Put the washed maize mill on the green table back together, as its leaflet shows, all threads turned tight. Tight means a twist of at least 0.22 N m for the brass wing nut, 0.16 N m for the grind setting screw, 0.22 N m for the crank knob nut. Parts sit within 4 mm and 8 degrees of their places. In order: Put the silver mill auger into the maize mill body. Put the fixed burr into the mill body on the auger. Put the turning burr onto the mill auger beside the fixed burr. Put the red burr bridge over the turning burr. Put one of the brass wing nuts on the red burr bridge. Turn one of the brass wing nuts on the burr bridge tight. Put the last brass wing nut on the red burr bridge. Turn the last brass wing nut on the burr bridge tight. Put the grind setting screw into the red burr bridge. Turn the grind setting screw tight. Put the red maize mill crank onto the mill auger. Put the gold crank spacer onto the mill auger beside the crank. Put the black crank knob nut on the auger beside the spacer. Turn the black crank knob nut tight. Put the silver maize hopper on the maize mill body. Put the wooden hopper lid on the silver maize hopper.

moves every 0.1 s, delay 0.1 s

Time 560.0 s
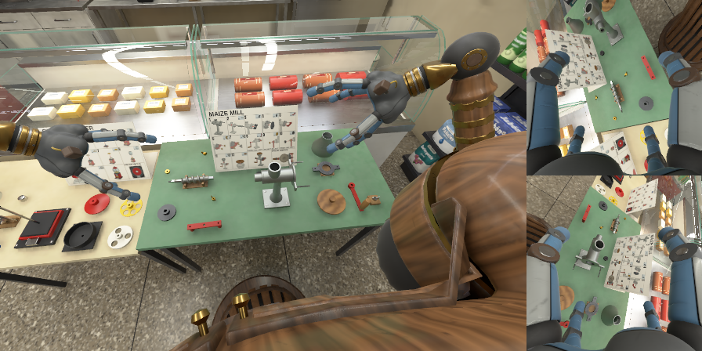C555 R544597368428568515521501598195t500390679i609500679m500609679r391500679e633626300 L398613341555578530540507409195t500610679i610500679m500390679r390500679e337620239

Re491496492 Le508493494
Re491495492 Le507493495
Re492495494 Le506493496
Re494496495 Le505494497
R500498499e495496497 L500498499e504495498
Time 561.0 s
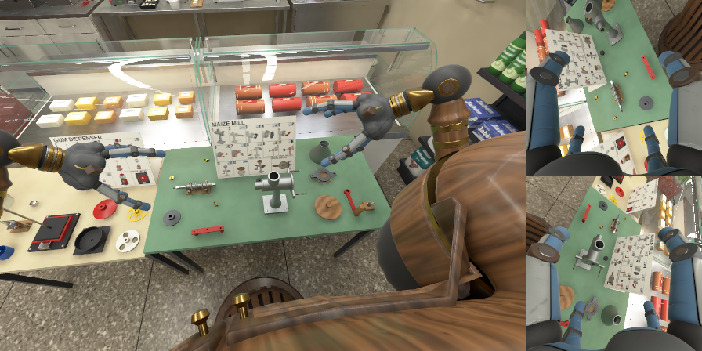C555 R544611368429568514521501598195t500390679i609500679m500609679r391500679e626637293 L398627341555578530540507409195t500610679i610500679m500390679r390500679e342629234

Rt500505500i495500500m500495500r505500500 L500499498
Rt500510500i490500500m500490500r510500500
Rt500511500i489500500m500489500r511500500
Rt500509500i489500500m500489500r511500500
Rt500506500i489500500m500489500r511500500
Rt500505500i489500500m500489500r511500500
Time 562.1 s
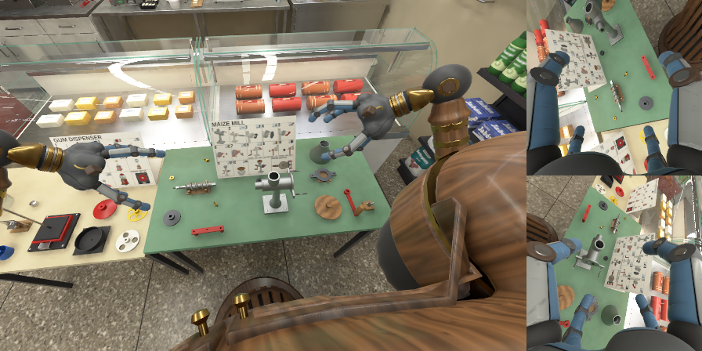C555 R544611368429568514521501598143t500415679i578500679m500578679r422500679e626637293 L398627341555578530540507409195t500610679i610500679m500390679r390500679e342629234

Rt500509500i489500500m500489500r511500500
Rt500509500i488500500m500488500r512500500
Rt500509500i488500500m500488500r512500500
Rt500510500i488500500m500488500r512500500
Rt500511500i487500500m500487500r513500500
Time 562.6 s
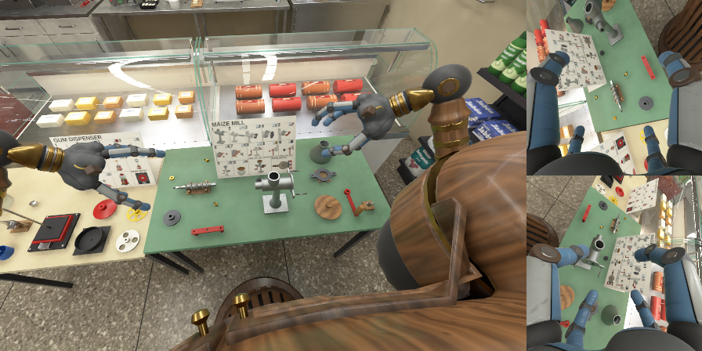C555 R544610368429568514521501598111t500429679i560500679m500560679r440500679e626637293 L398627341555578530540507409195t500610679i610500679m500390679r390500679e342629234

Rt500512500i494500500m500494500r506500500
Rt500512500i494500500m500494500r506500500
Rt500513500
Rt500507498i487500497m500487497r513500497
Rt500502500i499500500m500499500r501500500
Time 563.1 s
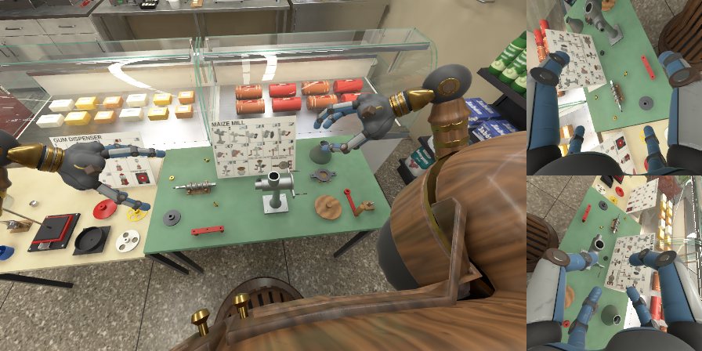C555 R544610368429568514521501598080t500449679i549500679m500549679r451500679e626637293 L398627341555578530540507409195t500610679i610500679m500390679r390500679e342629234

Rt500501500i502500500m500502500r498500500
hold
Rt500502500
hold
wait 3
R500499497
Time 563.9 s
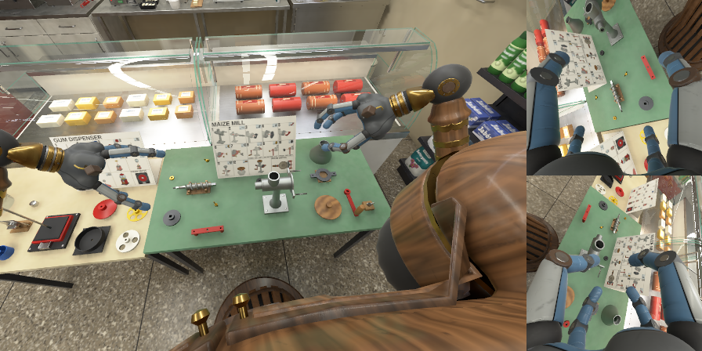C555 R544610368429568514521501598078t500451679i549500679m500549679r451500679e626637293 L398627341555578530540507409195t500610679i610500679m500390679r390500679e342629234

hold
hold
hold
B500504498
B501515492
B502529485
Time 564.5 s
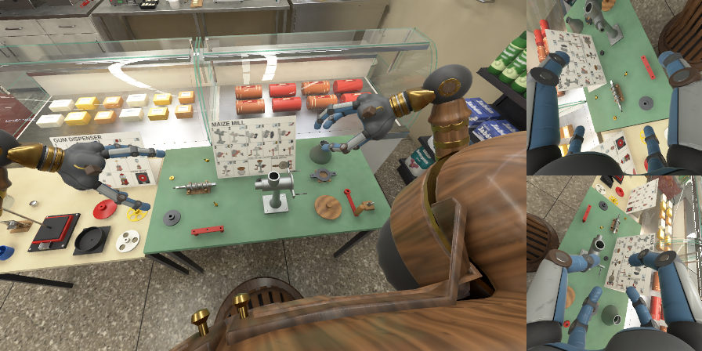C555 R543611368429568514521501598078t500451679i549500679m500549679r451500679e626637293 L398627340555578530540507409195t500610679i610500679m500390679r390500679e342629234

B503538481
B503537482
B502526487
hold
hold
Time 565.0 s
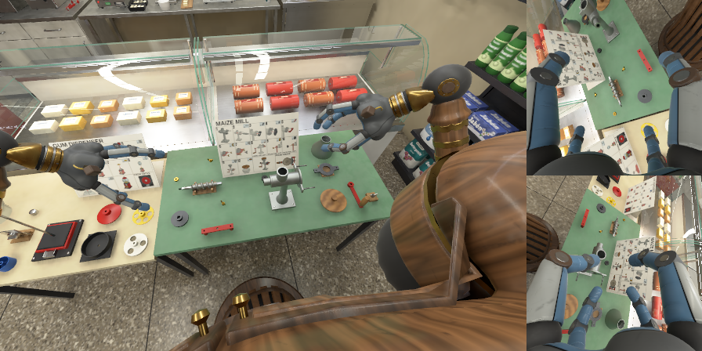C555 R544610368429569515521501598078t500451679i549500679m500549679r451500679e629637294 L398627341555578530540507409195t500610679i610500679m500390679r390500679e345629235

hold
hold
hold
hold
hold
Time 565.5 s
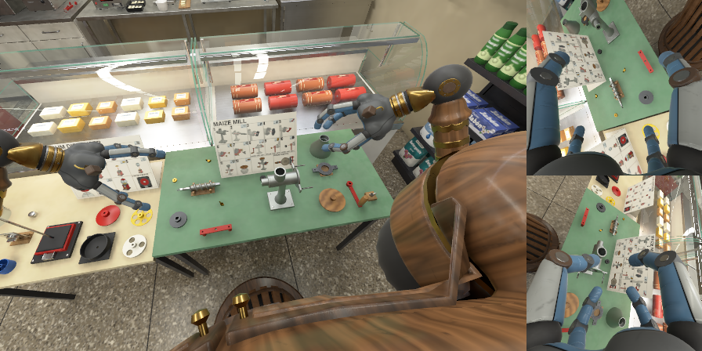C555 R543611368428568514521501598078t500451679i549500679m500549679r451500679e625637293 L397627340554578530540507409195t500610679i610500679m500390679r390500679e341629234

hold
hold
hold
R497498501499501499500
R491497504499502498500
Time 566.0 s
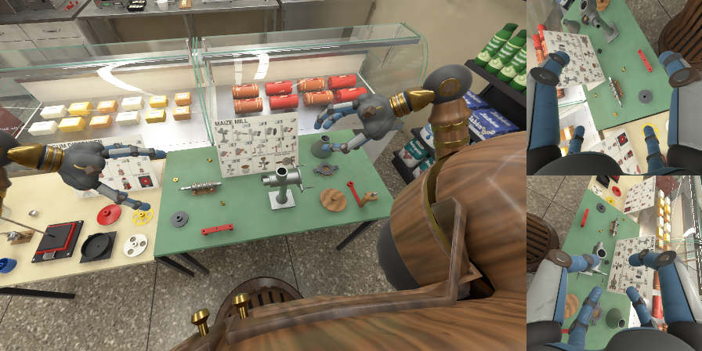C555 R544610368429569514521501598078t500451679i549500679m500549679r451500679e626637293 L398627341555578530540507409195t500610679i610500679m500390679r390500679e342629234

R480501508499503496500
R468506512498504495500
R458512515498504495500
R452517517498504494500
R450520516499505494500e485491539
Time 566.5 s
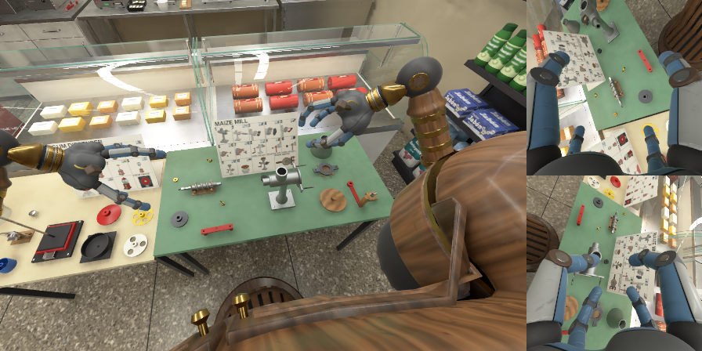C555 R530613374435574516527503596078t500451679i549500679m500549679r451500679e625633306 L398627341555578530540507409195t500610679i610500679m500390679r390500679e342629234

R450521515499505493500e482492540
R451523512498504493500e476495541
R451525511498504494500e472496539
R451527510499504494500e470497536
R452528509499504493500e467497535
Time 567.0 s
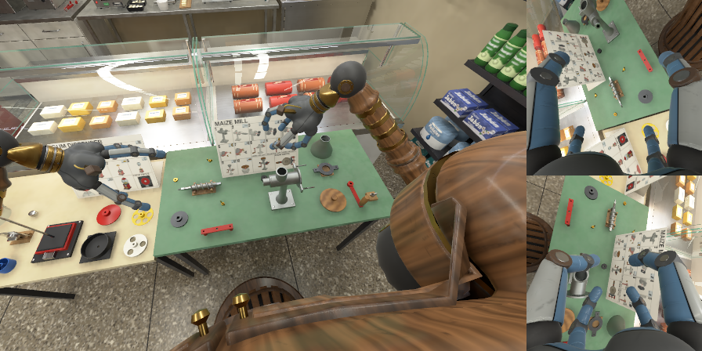C555 R503626382447583516534504594078t500451679i549500679m500549679r451500679e614628328 L398627340555578530540507409195t500610679i610500679m500390679r390500679e342629234

R453529508499505493500e464498533
R453531507500505494500e462500529
R453533505501504494500e461502525
R454533504501505495500e460503521
R455535502501505495500e459506517
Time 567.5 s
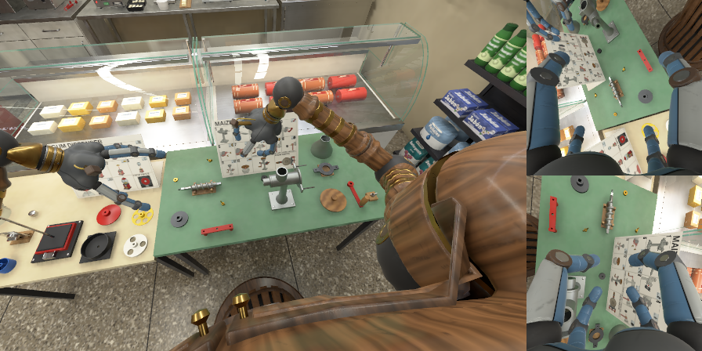C555 R478644387460590518542501591078t500451679i549500679m500549679r451500679e594627345 L398627340555578530540507409195t500610679i610500679m500390679r390500679e343629234

R457537501502505495500e459507514
R458538501502505495500e459507512
R459539500500505495500e457506510
R460540498499504494500e455504509
R462541498498504493500e453502509
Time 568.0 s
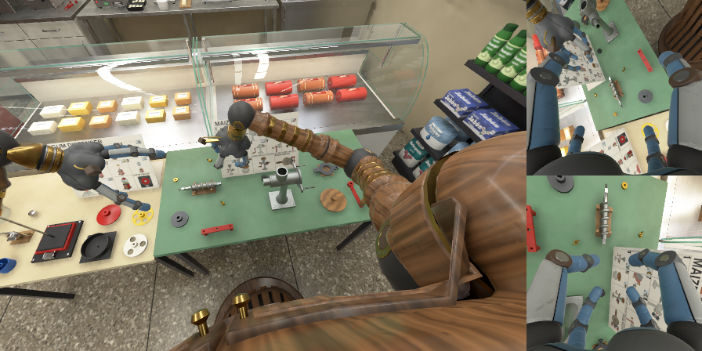C555 R454665389471593521550496587078t500451679i549500679m500549679r451500679e571630353 L398627340555578530540507409195t500610679i610500679m500390679r390500679e343629233

R466541497495504491500e450499509
R469541497493503490500e447496508
R473540497492503488500e445493506
R477539497491503487500e445492503
R483536497492503489500e451494499
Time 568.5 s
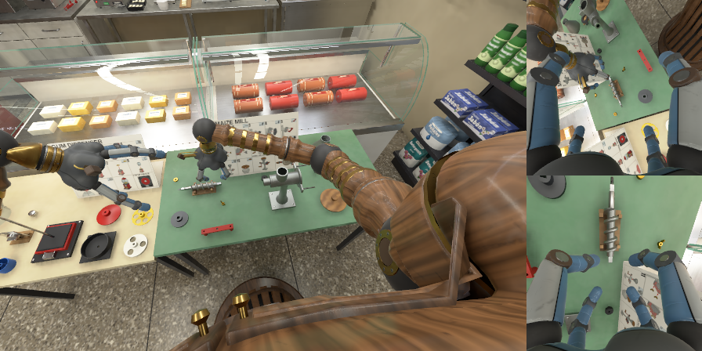C555 R435688387491599511555495584078t500451679i549500679m500549679r451500679e543628358 L398627340555578530540507409195t500610679i610500679m500390679r390500679e343629233

R489531497494503491500e462496496
R496523497497502495500e475498497
R499514499499501498500
R501506500
hold
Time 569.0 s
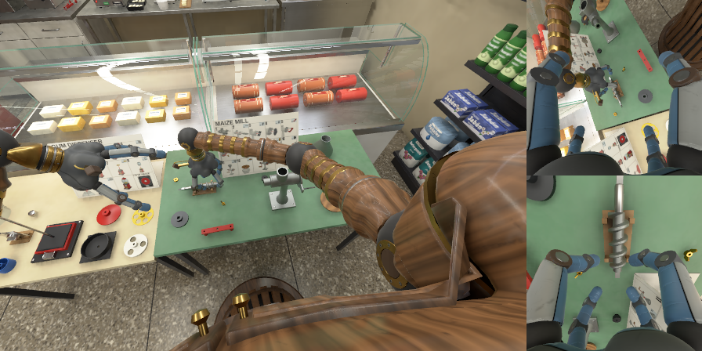C555 R430703386507600501557495582078t500451679i549500679m500549679r451500679e526626357 L399627340555578530540507409195t500610679i610500679m500390679r390500679e344629233

hold
hold
R500507502
R500515504
R500517503
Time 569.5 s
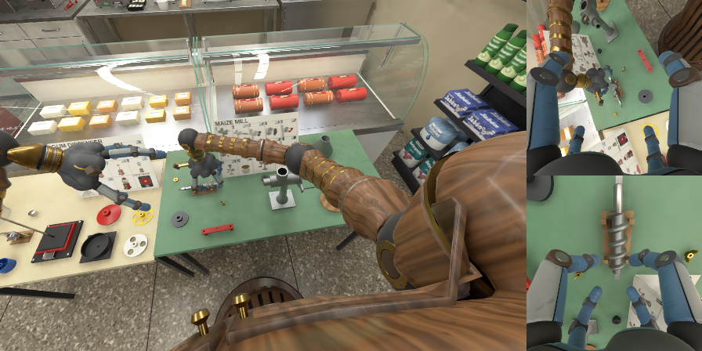C555 R430705387506600501557495582078t500451679i549500679m500549679r451500679e525627356 L398627340555578530540507409195t500610679i610500679m500390679r390500679e343629233

R501515501
R502513499
R501511499
R501508499
R501506499t500503500i497500500m500497500r503500500
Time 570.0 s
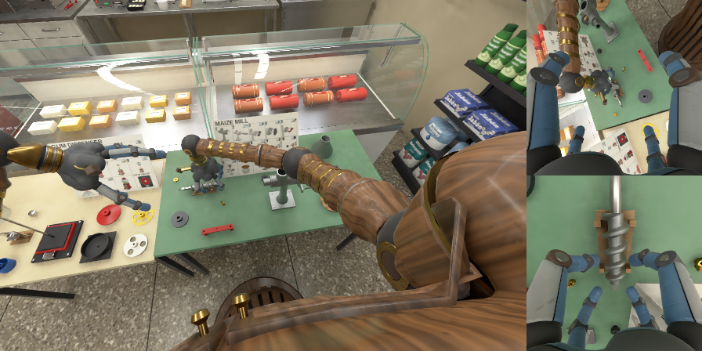C555 R429714388507600501557495582078t500451679i549500679m500549679r451500679e523629354 L398627340555578530540507409195t500610679i610500679m500390679r390500679e343629233

R501504499t500505500i495500500m500495500r505500500
R501503499t500505500
Rt500505500i495500500m500495500r505500500
Rt500505500i495500500m500495500r505500500
Rt500505500i495500500m500495500r505500500
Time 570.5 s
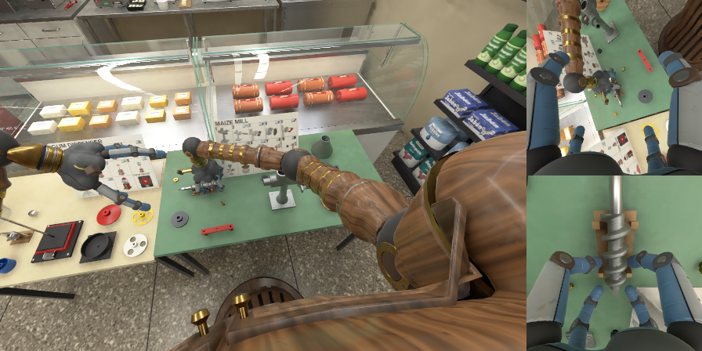C555 R429716388507600501557495582067t500457679i544500679m500544679r456500679e523630353 L398627340555578530540507409195t500610679i610500679m500390679r390500679e343629233

Rt500505500i495500500m500495500r505500500
Rt500500499i500500499m500495500r505500500
Rt500499500i501500500m500495500r505500500
Rm500495500r505500500
Rm500495500r505500500
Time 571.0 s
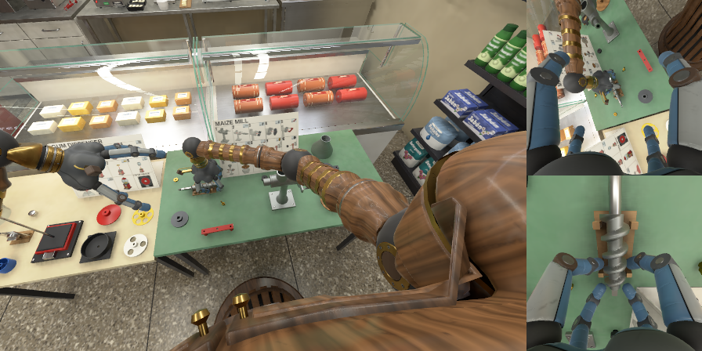C555 R429716388507600501557495582056t500460679i542501679m500536679r464500679e523630353 L398627340555578530540507409195t500610679i610500679m500390679r390500679e343629233

Rm500495500r505500500
Rm500495500r505500500
Rm500495500r505500500
Rm500495500r505500500
Rm500499500r505500500
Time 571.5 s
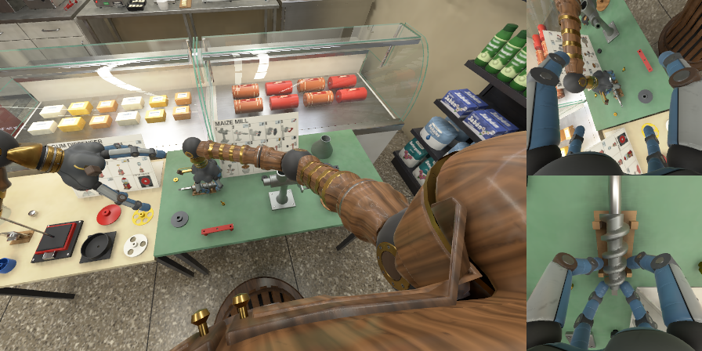C555 R429716388506600501557495582050t500460679i542501679m500529679r471500679e523630353 L398627340555578530540507409195t500610679i610500679m500390679r390500679e343629233

Rr506500500
Rt500505498i493499498m500493497r506500497
Rt500512495i483499493m499482491r515500491
Rt500518493i474499489m499474486r523501486
Rt500517492i475499488m498475486r523502486
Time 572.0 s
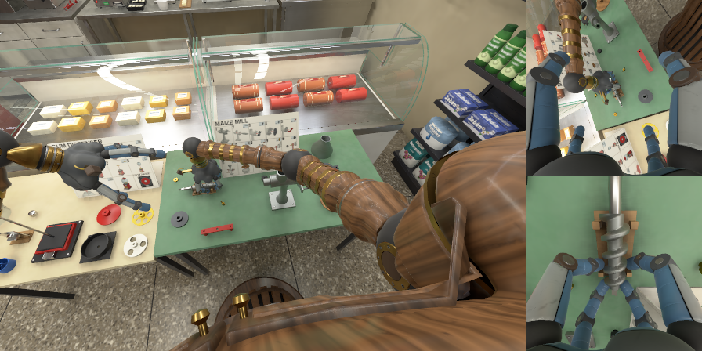C555 R429716388507600501557495582044t500462678i539501678m502526678r477498678e523630353 L398627340555578530540507409195t500610679i610500679m500390679r390500679e343629233

Ri478496490m495478488r521504488
Rt500516493i480493491m494480489r519506489
Ri480492491m493480489
Ri480491491m492480489r518507489
R502498500500500500500
Ri480490491r518508490
hold
R501498499i480488491m490480489r518509490
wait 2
Rt500517492i480487491m489481489r518510489
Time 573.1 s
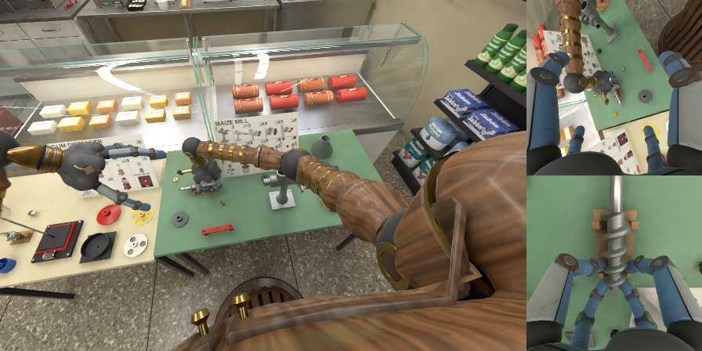C555 R429716388507600501557495582038t500464678i535504677m504522677r479496676e523630353 L398627340555578530540507409195t500610679i610500679m500390679r390500679e343629233

R502497500
Ri481485491r519511489
hold
R501498499
Ri480484490m487481489r518512489
R501495499
R501489499e500494504
R503480500501500501500i481483490m486481489r518514489e505492507
R506469501
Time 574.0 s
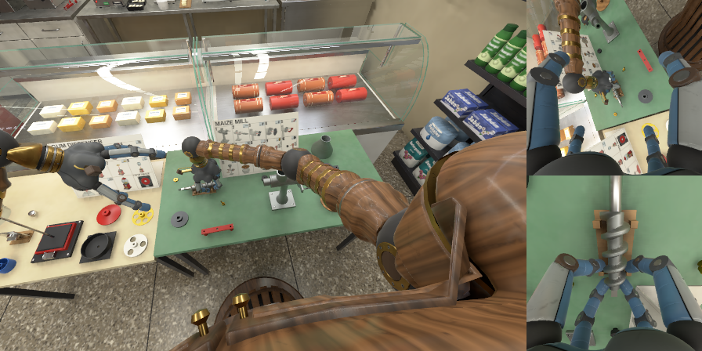C555 R430715387507600501557495582038t500464678i535503677m504522677r480496676e523629354 L398627340555578530540507409195t500610679i610500679m500390679r390500679e343629233

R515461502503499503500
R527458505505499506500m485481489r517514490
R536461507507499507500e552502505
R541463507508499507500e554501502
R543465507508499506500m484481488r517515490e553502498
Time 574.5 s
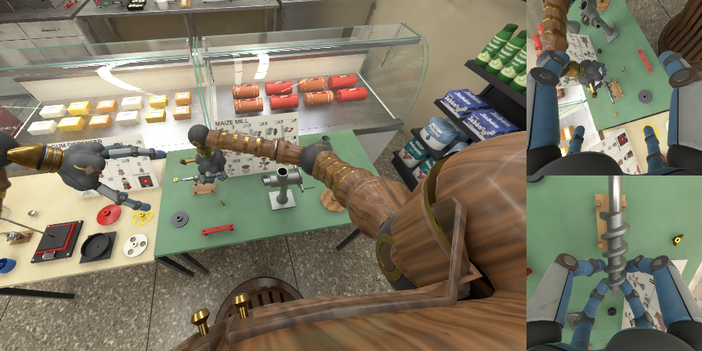C555 R440696390500599510556491582038t500464678i535503677m504522677r479497676e541628357 L399627340555578530540507409195t500610679i610500679m500390679r390500679e344629233

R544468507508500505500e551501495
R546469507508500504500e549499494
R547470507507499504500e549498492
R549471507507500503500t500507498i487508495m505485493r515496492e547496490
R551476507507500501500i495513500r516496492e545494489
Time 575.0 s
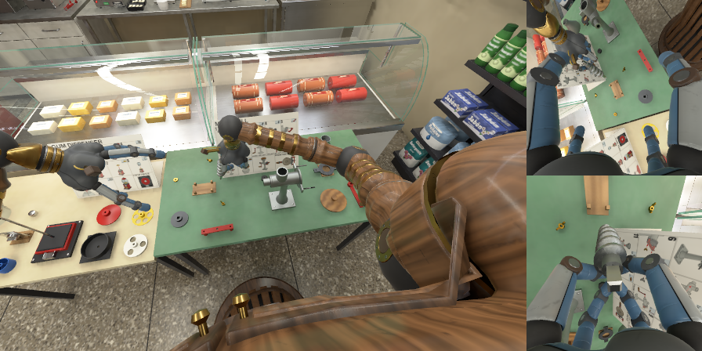C555 R463678395490596526556483581015t500480671i519487669m495514672r486504673e571629354 L398627340555578530540507409195t500610679i610500679m500390679r390500679e343629233

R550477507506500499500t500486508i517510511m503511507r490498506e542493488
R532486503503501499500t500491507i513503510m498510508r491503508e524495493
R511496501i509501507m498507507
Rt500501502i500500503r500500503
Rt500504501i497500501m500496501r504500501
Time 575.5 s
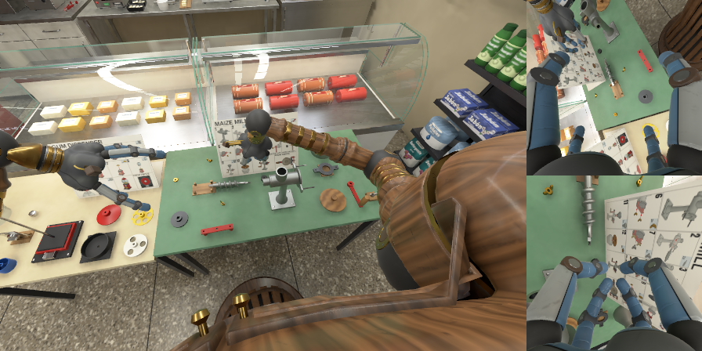C555 R482669398489593535557477579027t500471678i528500678m500518678r482500678e588627349 L398627340555578530540507409195t500610679i610500679m500390679r390500679e342629234

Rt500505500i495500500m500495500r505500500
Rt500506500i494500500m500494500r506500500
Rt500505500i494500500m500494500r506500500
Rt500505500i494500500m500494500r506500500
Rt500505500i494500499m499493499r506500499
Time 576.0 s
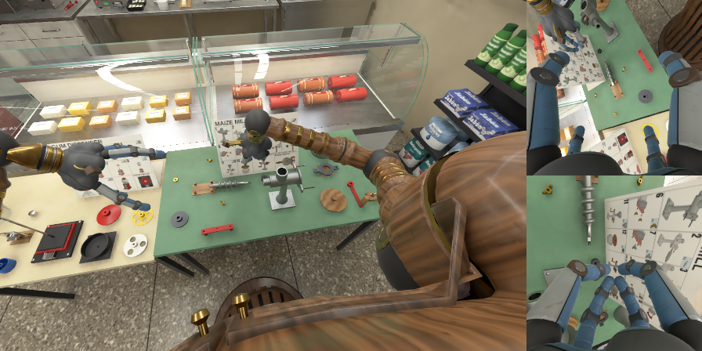C555 R482669398490593535557477579014t500478679i522500679m501512680r488500680e588626349 L398627340555578530540507409195t500610679i610500679m500390679r390500679e343629233

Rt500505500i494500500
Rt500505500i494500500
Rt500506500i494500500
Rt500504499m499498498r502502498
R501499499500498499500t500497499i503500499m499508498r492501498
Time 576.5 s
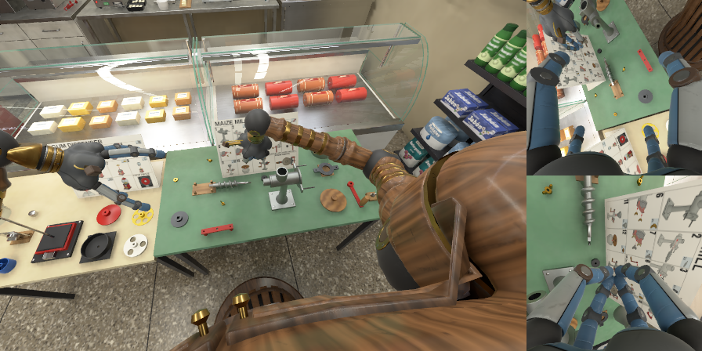C555 R482669398490593535557477579005t500485680i515500680m501510681r490499681e588626349 L398627340555578530540507409195t500610679i610500679m500390679r390500679e343629233

R500500499500494498500t500491499i509501498m499515499r486501499
R498501499501487496500t500485500i515501499m499518499r482500499
R496502498501479493500t500483500i518500500m500519500r481500500
R492504497502471491500t500483500i519500501m500518500r481500500e499475517
R488507496502465489500t500483500i519500500m500518500r481500500e497471520
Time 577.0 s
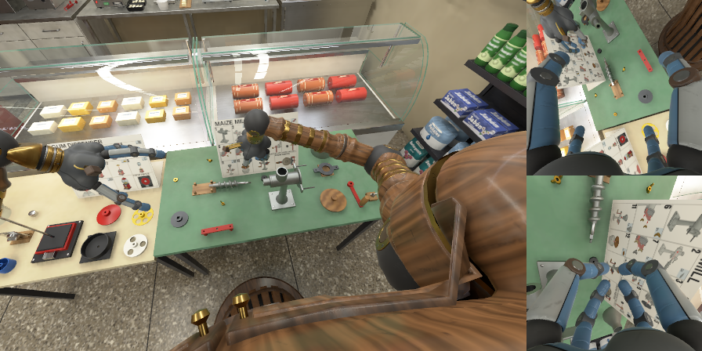C555 R481670398490594534539473588037t500471679i527500678m500527679r473500679e588622352 L398627340555578530540507409195t500610679i610500679m500390679r390500679e343629233

R486509496503462488500t500486500i516500500m500516500r484500500e494472519
R484509495503461489500t500491500e492473518
R484510495503462490500e490476516
R483512495503461490500e487477516
R482512494503461490500e485476516
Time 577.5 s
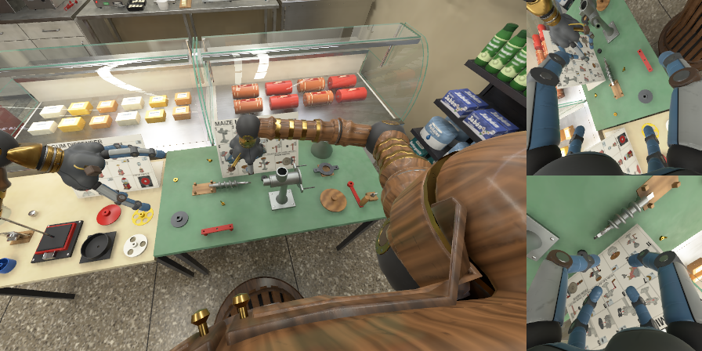C555 R472675396487594531465466588077t500452679i548500679m500548679r452500679e585607362 L398627340555578530540507409195t500610679i610500679m500390679r390500679e343629233

R482513494503461490500e483477515
R482514495504461491500e482480513
R482515495504461492500e481483511
R483516494503461492500e479482511
R483517495503461491500e475482511
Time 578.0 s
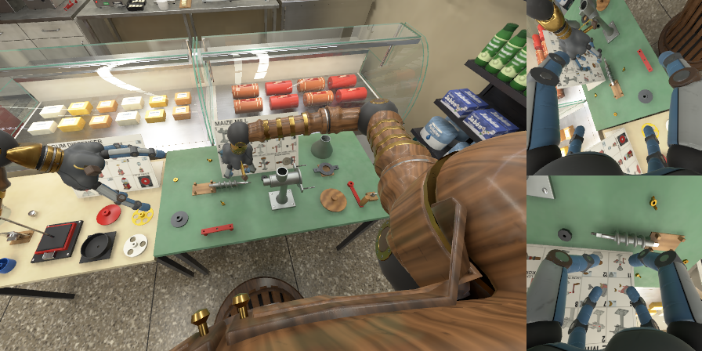C555 R461683393483595527410474535078t500451679i549500679m500549679r451500679e575595370 L398627340555578530540507409195t500610679i610500679m500390679r390500679e343629233

R483518495501461491500e472484510
R483519495499461491500e468486509
R485520496497462491500e463484509
R487521497494464490500e460488507
R489520498494468491500e463499503
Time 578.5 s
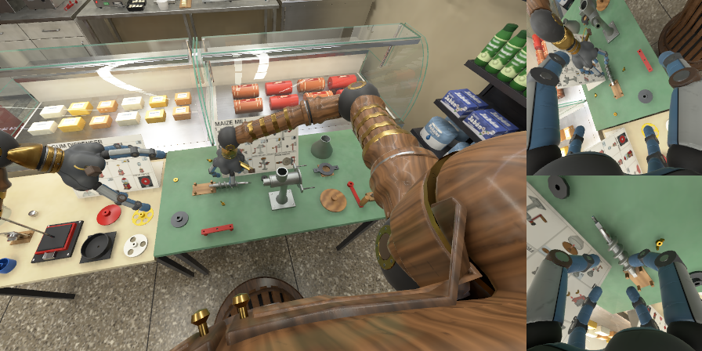C555 R452695390485598515408491463078t500451679i549500679m500549679r451500679e559585376 L398627340555578530540507409195t500610679i610500679m500390679r390500679e343629233

R492521498494472494500e471510499
R496519499495477496500e478511498
R499514499497485498500
R501508499499492499500
hold
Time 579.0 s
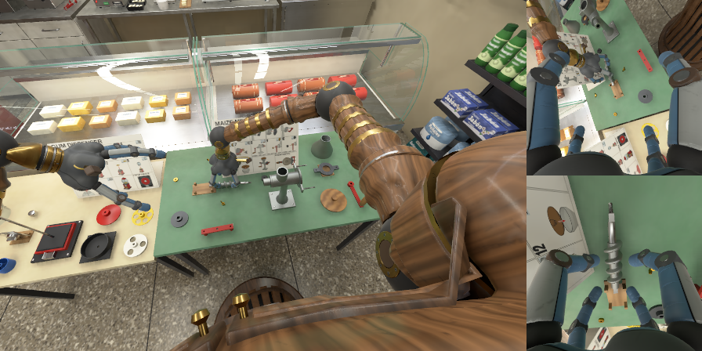C555 R448706389493600499435495424078t500451679i549500679m500549679r451500679e545587376 L398627340555578530540507409195t500610679i610500679m500390679r390500679e343629233

hold
hold
hold
hold
R501500500
hold
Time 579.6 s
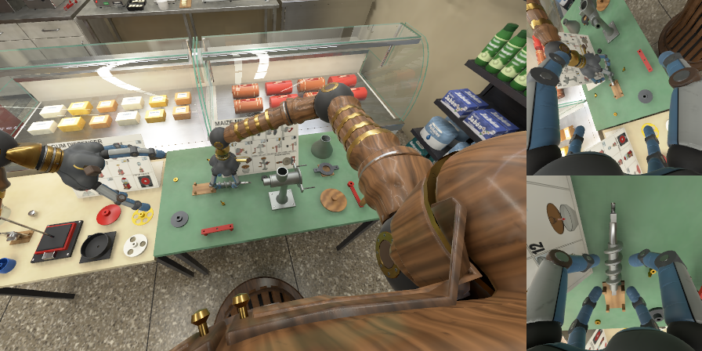C555 R448707389493600499437495423078t500451679i549500679m500549679r451500679e544588376 L398627340555578530540507409195t500610679i610500679m500390679r390500679e343629233

hold
hold
R502505499
R502510500501499501500
R502513500
R502514500500500500500
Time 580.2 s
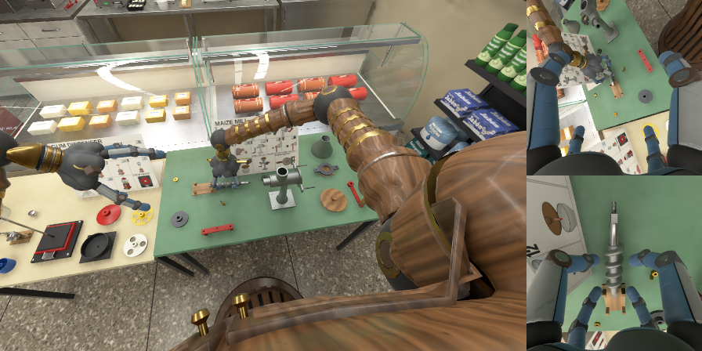C555 R448710390493600499437495422078t500451679i549500679m500549679r451500679e544589375 L398627340555578530540507409195t500610679i610500679m500390679r390500679e343629233

R501514499
R501512499
R501509499e494505498
R501506499t500503500i498500500m500497500r503500500
R501504499t500505500i495500500m500495500r505500500
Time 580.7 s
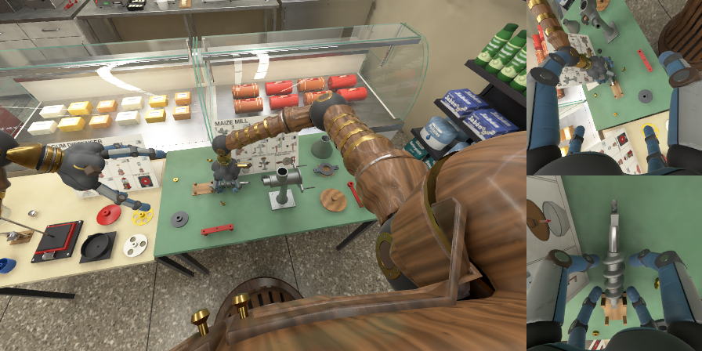C555 R448717389493600499437495422078t500451679i549500679m500549679r451500679e542594374 L398627340555578530540507409195t500610679i610500679m500390679r390500679e343629233

R501503499t500505500m500495500
Rt500505500i495500500m500495500r505500500
Rt500505500i495500500m500495500r505500500
Rt500505500i495500500m500495500r505500500
Rt500505500i495500500m500495500r505500500
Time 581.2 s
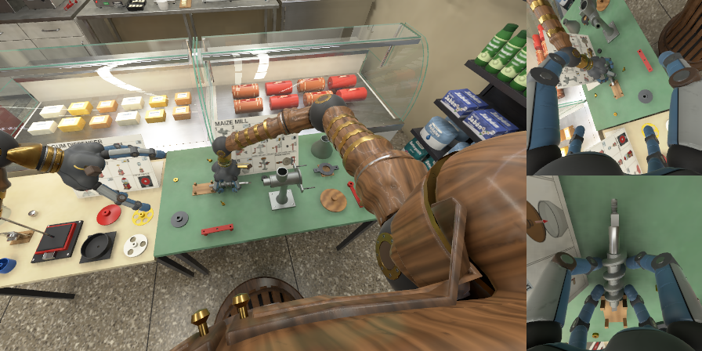C555 R448718389493600499437495422062t500459679i541500679m500541679r459500679e542595374 L398627340555578530540507409195t500610679i610500679m500390679r390500679e343629233

Rt500500499i495500500m500499500r500501500
Rt500504498i495500498m500495498r505501498
Rt500510496i488499495m499487495r513501495
Rt500515495i482499492m499480492r520501492
Rt500515494i481498492m498481492r520501492
Rr517503493
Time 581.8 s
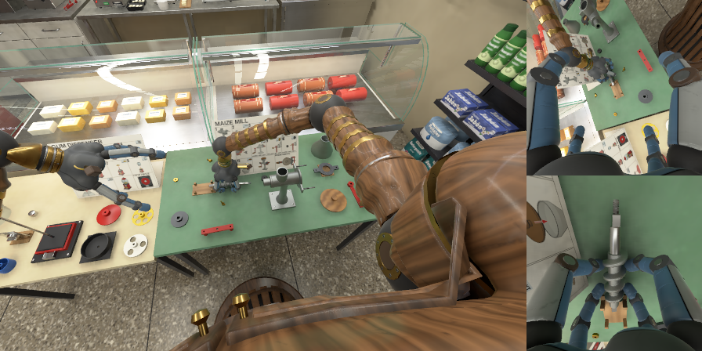C555 R448719389493600499437495422052t500464678i537503678m503536678r464497677e542595373 L398627340555578530540507409195t500610679i610500679m500390679r390500679e343629233

Rt500512495i482495492m495483493r515505494
Ri483494492r514506494
Ri483493493
hold
Ri483492493m494484493r514507494
hold
Ri483491492r514508494
hold
Ri483490492m493484493r514509494
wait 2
Ri483489492m492484493r514510494
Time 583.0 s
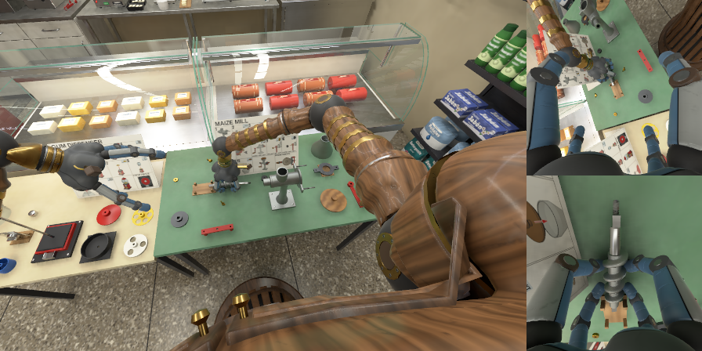C555 R448719389493600499437495422052t500464678i536502678m503535677r465497677e542595373 L398627340555578530540507409195t500610679i610500679m500390679r390500679e343629233

hold
R502497499
Ri483488492m491484493r514511494
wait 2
R502495500i483487492m490484493r514512494
R505493500
R510493499
R515495498t501512495m489484493r515513493
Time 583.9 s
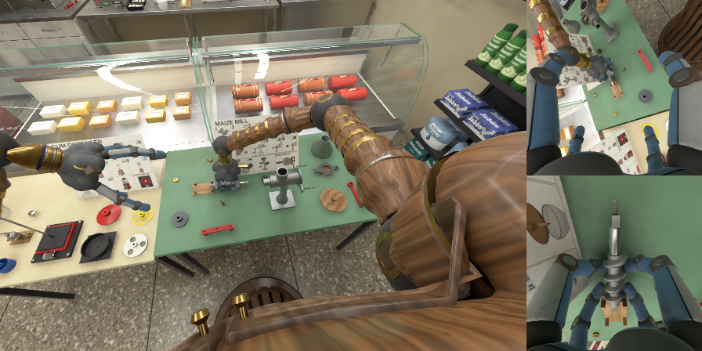C555 R449717389493600499437495422052t500464678i536502678m503536678r465498677e543594374 L398627340555578530540507409195t500610679i610500679m500390679r390500679e343629233

R518494496
R518496493
R516499493
R513501493e506500500
R508502496t501512495m488484493e501500500
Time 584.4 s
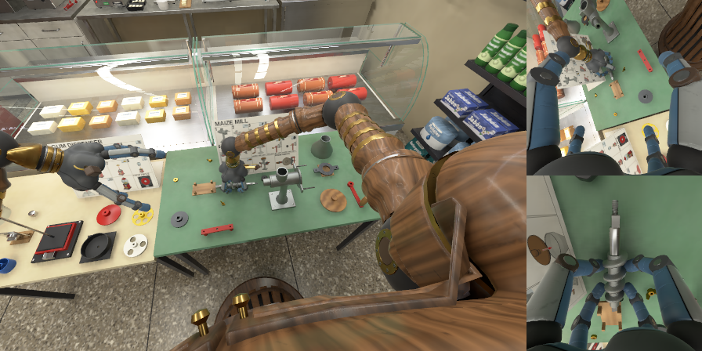C555 R458717387493600499437495422052t500464678i536502678m503536678r465498677e551593374 L398627340555578530540507409195t500610679i610500679m500390679r390500679e343629233

R502503499t501509496i487496494m496488495r511504495
Rt500503499i495497499m497496499r504503499
R501499499t500499500i501500500m500501500r499500500
Rt500499500i501499500m500501500
Rt500498500i501499500m499502500r498501500
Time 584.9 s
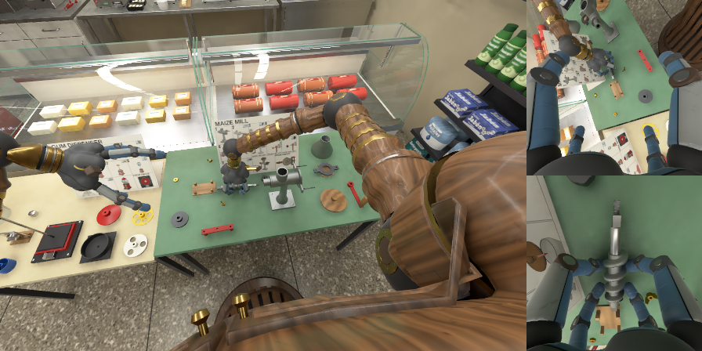C555 R459718386493600499437495422055t500462679i538503678m504537678r464496678e552593374 L398627340555578530540507409195t500610679i610500679m500390679r390500679e343629233

Rt500498500i502499500m499502500r498501500
Rt500494500i505498500m499506500r494502500
Rt500490499i511497499m498510500r488503500
Rt500492500i510497500r490502501
Ri505499501m498505501r494501501
